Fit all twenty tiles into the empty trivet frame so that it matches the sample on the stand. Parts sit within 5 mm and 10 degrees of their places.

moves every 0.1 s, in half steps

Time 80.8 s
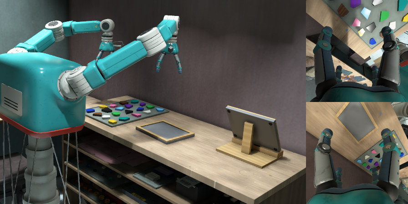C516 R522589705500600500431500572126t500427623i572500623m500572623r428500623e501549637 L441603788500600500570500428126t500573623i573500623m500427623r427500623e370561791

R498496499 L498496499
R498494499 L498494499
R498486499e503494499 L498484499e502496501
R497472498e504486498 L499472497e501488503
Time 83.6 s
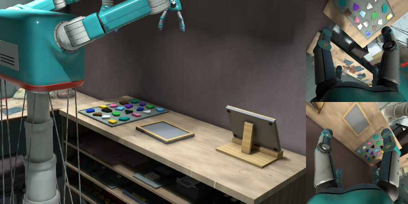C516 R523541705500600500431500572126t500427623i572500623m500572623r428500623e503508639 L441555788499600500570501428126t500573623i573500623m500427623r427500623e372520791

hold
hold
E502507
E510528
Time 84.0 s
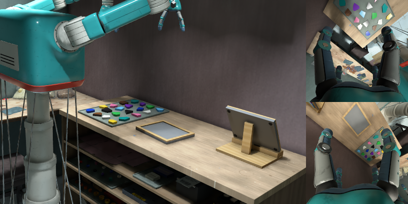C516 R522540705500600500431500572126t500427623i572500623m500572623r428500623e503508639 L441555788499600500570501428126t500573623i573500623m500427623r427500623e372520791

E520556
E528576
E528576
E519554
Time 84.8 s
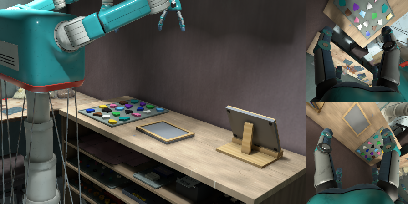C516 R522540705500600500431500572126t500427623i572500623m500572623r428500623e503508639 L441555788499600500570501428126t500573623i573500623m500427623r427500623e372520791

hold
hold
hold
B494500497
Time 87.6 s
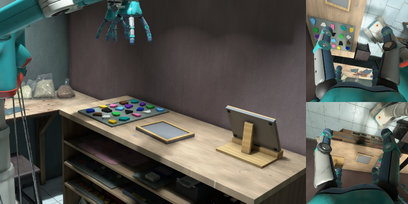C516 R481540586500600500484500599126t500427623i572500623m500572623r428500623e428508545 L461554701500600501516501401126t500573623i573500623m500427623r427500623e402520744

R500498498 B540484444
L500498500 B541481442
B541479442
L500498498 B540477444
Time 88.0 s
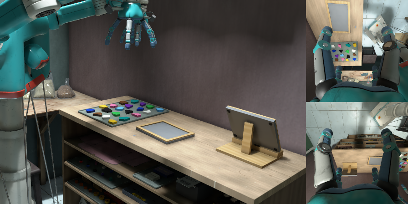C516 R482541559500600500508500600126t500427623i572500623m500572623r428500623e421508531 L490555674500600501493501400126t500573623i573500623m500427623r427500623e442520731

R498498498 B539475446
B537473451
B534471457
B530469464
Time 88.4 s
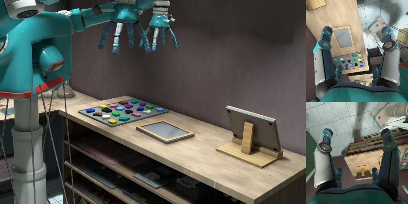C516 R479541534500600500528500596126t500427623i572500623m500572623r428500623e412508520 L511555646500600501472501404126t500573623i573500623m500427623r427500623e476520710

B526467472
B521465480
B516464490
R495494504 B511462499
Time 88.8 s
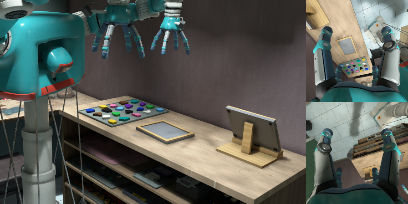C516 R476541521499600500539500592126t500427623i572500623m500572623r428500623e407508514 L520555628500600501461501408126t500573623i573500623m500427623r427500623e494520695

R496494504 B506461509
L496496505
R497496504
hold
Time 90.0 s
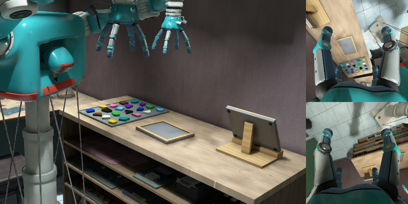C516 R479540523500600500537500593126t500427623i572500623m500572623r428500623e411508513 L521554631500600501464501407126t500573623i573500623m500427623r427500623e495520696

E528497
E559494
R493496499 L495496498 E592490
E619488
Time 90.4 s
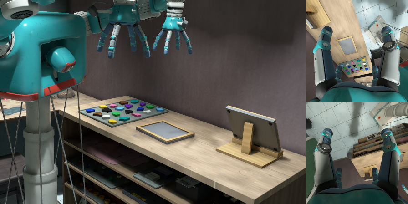C516 R479540522500600500537500593126t500427623i572500623m500572623r428500623e411508513 L521554631500600501464501407126t500573623i573500623m500427623r427500623e496520696

R497496503 L497496503 E633486
R504498504 L502500504 E631486
E613488
E581492
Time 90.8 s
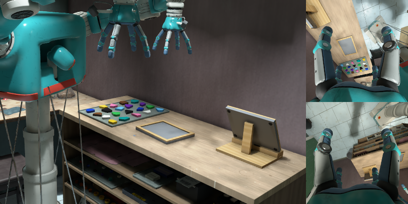C516 R480541523499600500537500593126t500427623i572500623m500572623r428500623e411508514 L522555631500600501464501407126t500573623i573500623m500427623r427500623e496520696

E546495
hold
hold
hold
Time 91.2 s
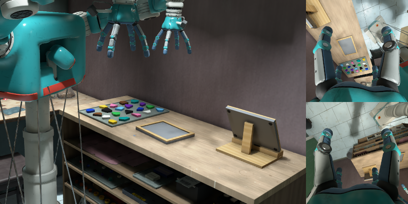C516 R479540523500600500537500593126t500427623i572500623m500572623r428500623e411508514 L521555631500600501464501407126t500573623i573500623m500427623r427500623e495520696

hold
hold
hold
R497498501
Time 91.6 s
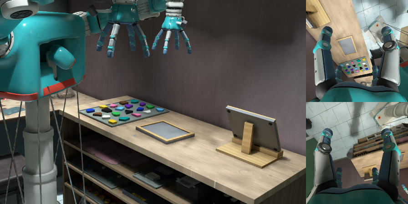C516 R479540523500600500537500593126t500427623i572500623m500572623r428500623e411508514 L521555631500600501464501407126t500573623i573500623m500427623r427500623e495520696

L505496498496496498500
L516496495491486496500e504512502
L530496493486474493500e507524504
L547498492480464490500e509534504
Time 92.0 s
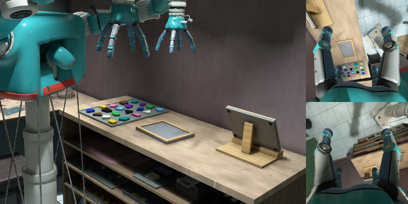C516 R479540523500600500537500593126t500427623i572500623m500572623r428500623e411508513 L526554630504600493476494403126t500573623i573500623m500427623r427500623e496522696

L563498496475452487500e510540507
L577498503468440488500e511550514
L591498514462430490500e511560514
L602502529462422492500e506560519
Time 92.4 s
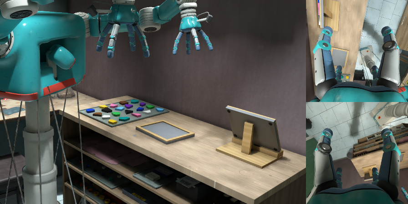C516 R479541523500600500537500593126t500427623i572500623m500572623r428500623e411508513 L545555631520595475521471407126t500573623i573500623m500427623r427500623e498533699

L610510548460416496500e505564521
Re502498501 L612514567459414497500e502566523
L608526588462412501500e497572523
L597536600465414503500e495566524
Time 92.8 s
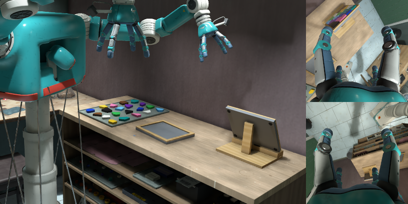C516 R479541523500600500537500593126t500427623i572500623m500572623r428500623e411508514 L569559646539586467569449449126t500573623i573500623m500427623r427500623e499547703

L585542607468420502500e493560528
L571544609472428502500e493552528
L555546601478438504500e491544522
L538540584483450503500e492538516
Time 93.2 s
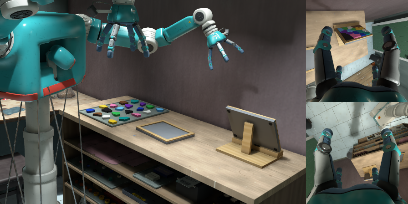C516 R479540523500600500537500593126t500427623i572500623m500572623r428500623e411508513 L584569668552581474584446499126t500573623i573500623m500427623r427500623e497557708

L523528561488464501500e495528511
L512516535495480502500
hold
L498498504
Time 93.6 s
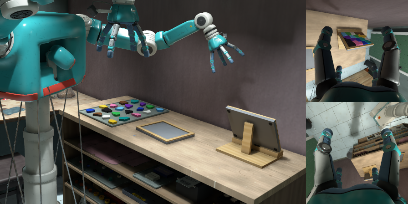C516 R479540523500600500537500593126t500427623i572500623m500572623r428500623e411508514 L586572674554581478584447512126t500573623i573500623m500427623r427500623e496561710

L497496501
hold
hold
hold
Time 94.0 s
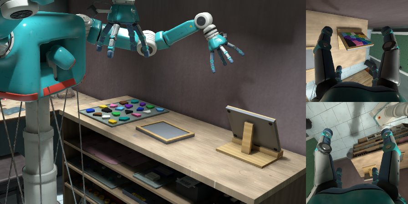C516 R479540523500600500537500593126t500427623i572500623m500572623r428500623e411508514 L586572675554581478584447512126t500573623i573500623m500427623r427500623e496561710

L496494500
hold
L495494502
hold
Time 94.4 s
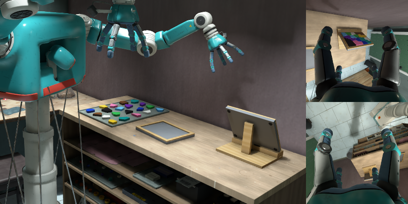C516 R479541523500600500537500593126t500427623i572500623m500572623r428500623e411508514 L586572675554581478584447512126t500573623i573500623m500427623r427500623e496561710

hold
hold
Li501500500r499500500
Li506500497r494500497
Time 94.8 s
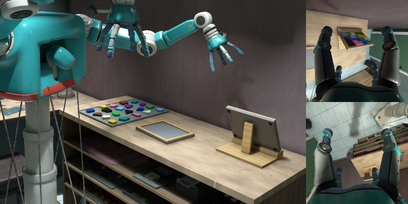C516 R479541523500600500537500593126t500427623i572500623m500572623r428500623e411508514 L586572675554581478584447512126t500573623i574500623m500427623r426500623e496561710

Li512500494r488500494
Li515500492r485500492
Li515500491r485500491
Li510500493r490500493
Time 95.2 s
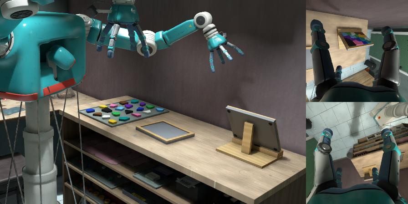C516 R479541523500600500537500593126t500427623i572500623m500572623r428500623e411508514 L586572675554581478584447512126t500573623i589500614m500427623r411500614e496561710

Li506500495r494500495
Li504500497r496500497
hold
Li503500497r497500497
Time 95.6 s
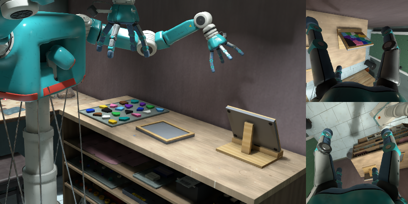C516 R479540523500600500537500593126t500427623i572500623m500572623r428500623e411508514 L586572675554581478584447512126t500573623i594500611m500427623r406500611e496561710

L497502501i503500497r497500497
L495508502500502500500
L491518504500504500500
L489526508500506500500
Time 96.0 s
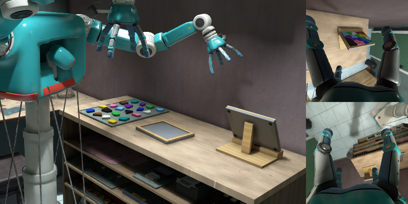C516 R479541523500600500537500593126t500427623i572500623m500572623r428500623e411508514 L585575675554581477584447510126t500573623i596500609m500427623r404500609e496563711

L486536511499510502500e490532511
L481542511499512502500e487540509
L478550513501512503500e481546515
L472558520501512503500e478550522
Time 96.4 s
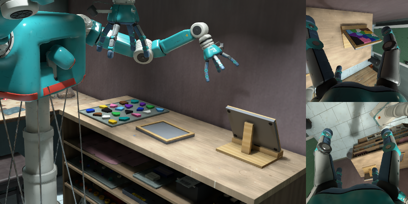C516 R479541523499600500537500593126t500427623i572500623m500572623r428500623e411508513 L581586677550582473586448503126t500573623i596500608m500427623r404500608e493571714

L468562524501514503500e471554526
L462566528499516502500e468556529
L457570532499516502500e460560531
L452572538500516500500e453562535
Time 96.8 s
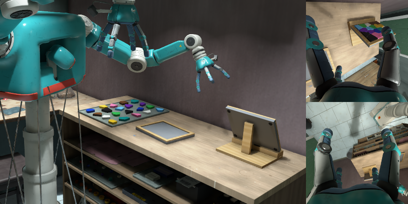C516 R479540523500600500537500593126t500427623i572500623m500572623r428500623e411508514 L573601683546583467586450493126t500573623i596500608m500427623r404500608e486583720

L446574545500516500500e447562538
L438574552500516500500e439562541
L432570560501516498500e429560543
L428564564504516497500e424554545
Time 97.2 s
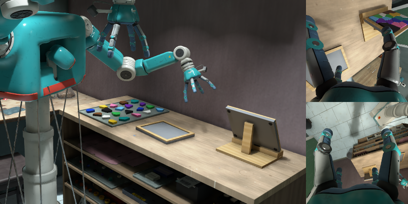C516 R479540523499600500537500593126t500427623i572500623m500572623r428500623e411508514 L559617695542583463584449482126t500573623i596500608m500427623r404500608e472596729

L419562569504516496500e415552545
L414558573504516496500e408548546
L409550580507514495500e402540547
L403542581510514494500e396530546
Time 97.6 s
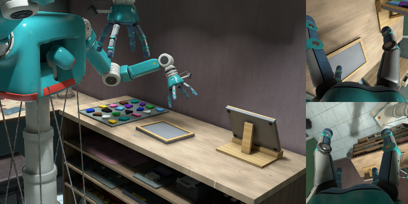C516 R479541523499600500537500593126t500427623i572500623m500572623r428500623e411508514 L541629711541583462579447470126t500573623i596500608m500427623r404500608e453607739

L399534581513514493500e393522545
L396526582513514493500e390512541
L394518581514512494500e388504540
L392508582517514493500e387494537
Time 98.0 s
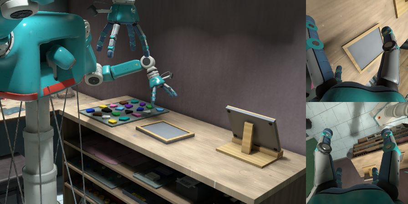C516 R479541523499600500537500593126t500427623i572500623m500572623r428500623e411508514 L518635728542584466573446457126t500573623i596500608m500427623r404500608e429610749

L390502577520514496500e389484534
L389496574520514501500e394474532
L386496571521512506500e400466530
L385494570521510513500e404458530
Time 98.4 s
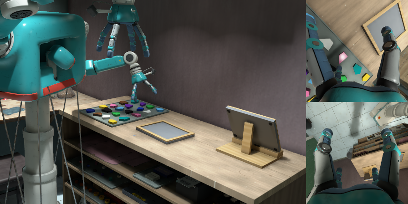C516 R479541523499600500537500593126t500427623i572500623m500572623r428500623e411508514 L494635744538589475568455443126t500573623i596500608m500427623r404500608e405605756

L385492563521510517500
L391488557520510519500
L397484549517510520500
L404480544514508521500
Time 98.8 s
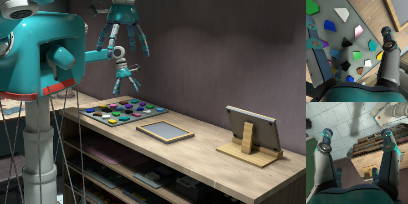C516 R479540523500600500537500593126t500427623i572500623m500572623r428500623e411508514 L471633756524596486569473433126t500573623i596500608m500427623r404500608e388593761

L410476537514508521500
L419474531513510518500
L428476527512510517500
L437476522510508516500
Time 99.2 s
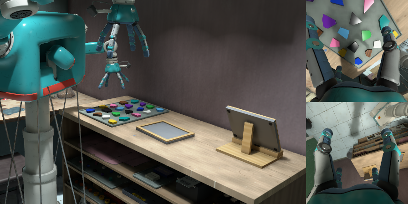C516 R479540523500600500537500593126t500427623i572500623m500572623r428500623e411508514 L454628763510599494567489426126t500573623i596500608m500427623r404500608e376582763

L446476518509508513500
L453478514508506511500e471456504
L462482510506504510500
L471486508504504509500
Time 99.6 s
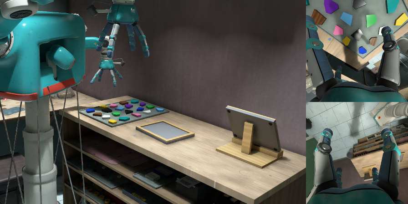C516 R479540523500600500537500593126t500427623i572500623m500572623r428500623e411508514 L444624766502600499564498423126t500573623i596500608m500427623r404500608e370573764

L482490504
L490494502501502503500
L495496502
hold
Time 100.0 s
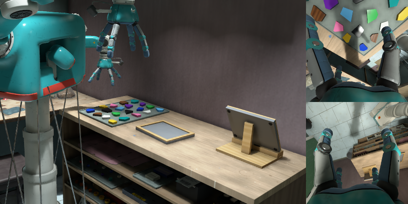C516 R479540523500600500537500593126t500427623i572500623m500572623r428500623e411508514 L442623766500600500563500422126t500573623i596500608m500427623r404500608e369571764

hold
hold
hold
hold
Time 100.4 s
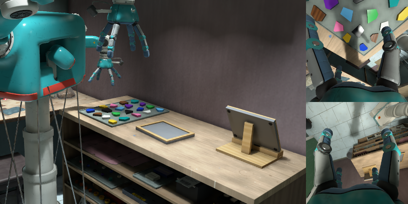C516 R479540523500600500537500593126t500427623i572500623m500572623r428500623e411508514 L442623767500600500563500422126t500573623i596500608m500427623r404500608e369571764

L503500499
hold
hold
hold
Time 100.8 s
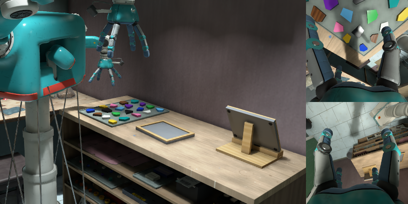C516 R479540523500600500537500593126t500427623i572500623m500572623r428500623e411508514 L442624766500600500563500422126t500573623i596500608m500427623r404500608e369571764

L501522498t500491500m500509500e502530487
L504548496503500499500t500488500m500512500e501554476
L508572493t500489500m500511500e506558474
L508586493501500498500t500492499m500510499e506550474
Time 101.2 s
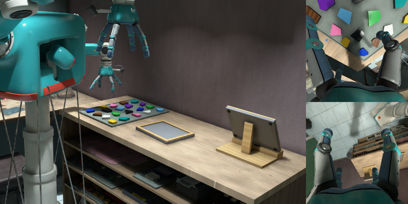C516 R479540523500600500537500593126t500427623i572500623m500572623r428500623e411508514 L444635765501600501563500422108t500561623i596500608m500439623r404500608e370579760

L508592493502500496500t500493500m500511500e506546474
L508590493t500494500m500511500e508544475
L504570496t500494500m500512500
L503550499503500499500t500494500m500512500
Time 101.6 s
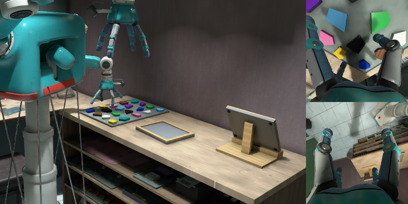C516 R479540523500600500537500593126t500427623i572500623m500572623r428500623e411508514 L445653764502600502563500422087t500553623i596500608m500452623r404500608e372588755

L501526498t500493500m500512500
L498506499501500498500t500493500m500505500
Lt500492500m500505500
L499498502t500492500
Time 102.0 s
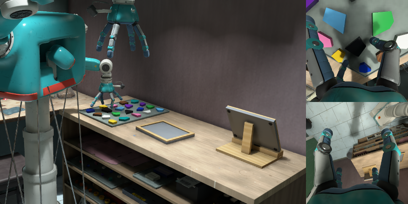C516 R479540523500600500537500593126t500427623i572500623m500572623r428500623e411508514 L445655764503600503563500422070t500544623i596500608m500460623r404500608e372590754

L500498500t500501500m500502500
Lt500494499i499500501m500512498r501500501
L500502500t500495500i501500500m500505500r499500500
L502516501t500495500m500505500
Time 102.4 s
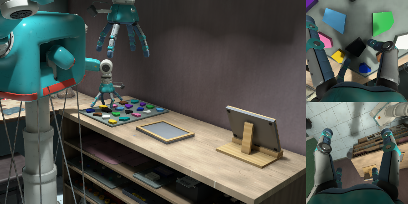C516 R479540523500600500537500593126t500427623i572500623m500572623r428500623e411508514 L446656764503600503563500422057t500538623i597500608m500468623r403500608e372590754

L502528501t500495500m500504500
L500530500t500495500m500505500
L500524500t500495500
L500512500t500495500i501500499m500504500r499500499
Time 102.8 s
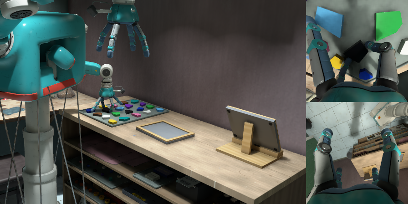C516 R479540523500600500537500593126t500427623i572500623m500572623r428500623e411508514 L446662764503600503563500422048t500533623i595500610m500472623r405500609e374592753

Lt500495500m500504500
Lt500495500m500504500
Lt500498499m500503499
Lt500496498i499500501m500507497r501500501
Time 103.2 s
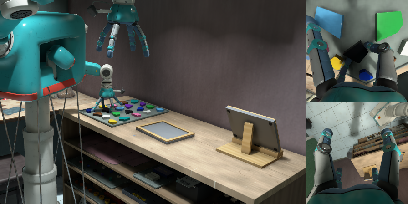C516 R479540523500600500537500593126t500427623i572500623m500572623r428500623e411508514 L446662764503600503563500422045t500531623i595500610m500473623r405500610e374592753

Li497500503r503500503
Lt500494499i496500503m500508498r504500503
Li496500503m500507498r504500503
Li497500503r503500503
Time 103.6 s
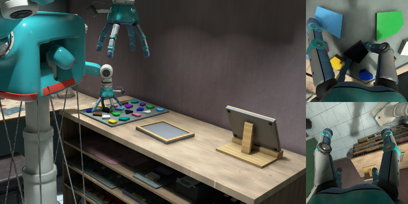C516 R479540523500600500537500593126t500427623i572500623m500572623r428500623e411508514 L446662764503600503563500422044t500530623i591500613m500473623r409500613e374592753

L500492500i495500503r505500503
L500478500
L507466495i499500501r501500501
L523462480
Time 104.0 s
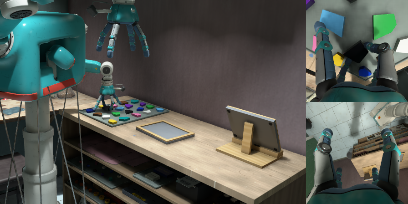C516 R479540523500600500537500593126t500427623i572500623m500572623r428500623e411508514 L447657763503600503563500422044t500530623i585500618m500473623r415500618e374591754

L546466462498498499500e535520506
L571474444e560538505
L588480432498498499500e580546505
L593484426498498499500e594548500
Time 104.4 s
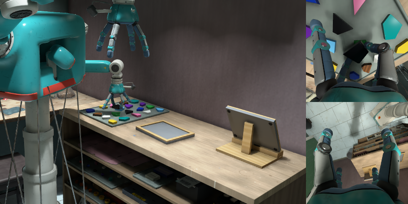C516 R479540523500600500537500593126t500427623i572500623m500572623r428500623e411508513 L463652751503600502564499423044t500530623i588500615m500473623r411500615e386598756

L593486426496496498500e598536505
L593488426e606524511
L593490426496498498500e613510516
L594494424496498498500e615506506
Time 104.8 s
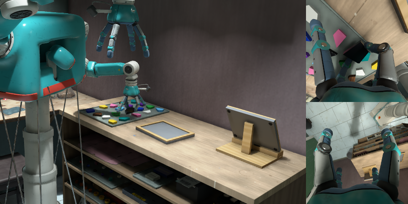C516 R479540523500600500537500593126t500427623i572500623m500572623r428500623e411508514 L483651735504600500566497425044t500530623i589500615m500473623r411500615e408603758

L593494426e614502497
L591494425499496497500e612502482
L591496425497496496500e610498477
L590498427496498498500e603504460
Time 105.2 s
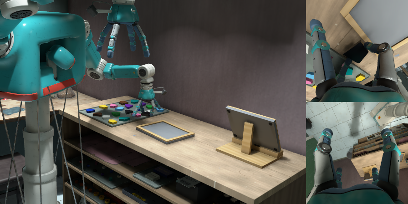C516 R479541523500600500537500593126t500427623i572500623m500572623r428500623e411508513 L503650719506600500567496426044t500530623i589500615m500473623r411500615e433603755

L592498428496498498500e598510444
L591498425e594504437
L591500425498498499500e596490443
L590502427499496497500
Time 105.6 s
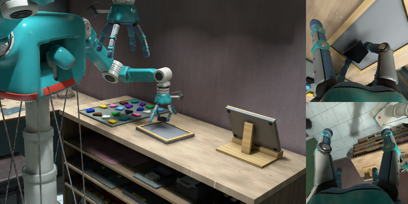C516 R479541523500600500537500593126t500427623i572500623m500572623r428500623e411508513 L520651705506600499568495427044t500530623i589500615m500473623r411500615e454603742

L590504427497496496500
L589508424
L581512433498498499500
L561516450499498497500
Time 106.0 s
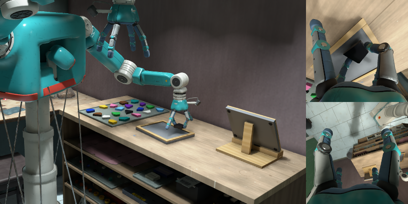C516 R479541523500600500537500593126t500427623i572500623m500572623r428500623e411508514 L542653688507600498570493429044t500530623i589500615m500473623r411500615e472600725

L538514470
L515506487
hold
L497498501
